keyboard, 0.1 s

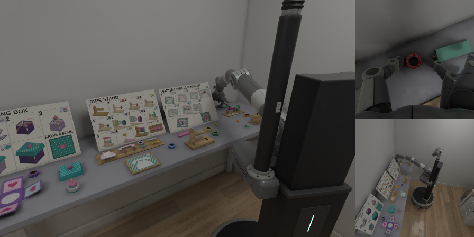R 315 558 1571, -3 87 49, 99 -3 12, 55, tips 0 -41 176, 30 125 157, 0 38 178, -30 125 157. Base. Camera 583, 0 39 92, 100 1 0

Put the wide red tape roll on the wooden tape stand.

> f1
